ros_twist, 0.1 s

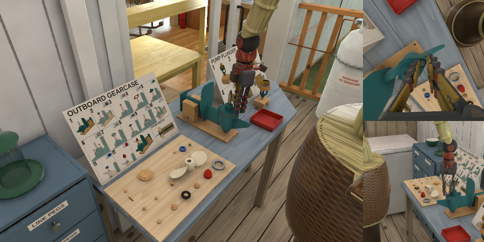R 537 -41 170, 0 0 -100, -96 28 0, 17. Base. Camera -74 651 764, 67 -45 -60, -56 -83 0

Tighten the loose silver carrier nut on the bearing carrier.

twist: {linear: {x: 0.004, y: 0.003, z: 0.000}, angular: {x: 0.00, y: 0.01, z: 2.09}}
gripper: {position: 0.017}
cmd_vel: {linear: {x: 0.000, y: 0.000}, angular: {z: 0.00}}
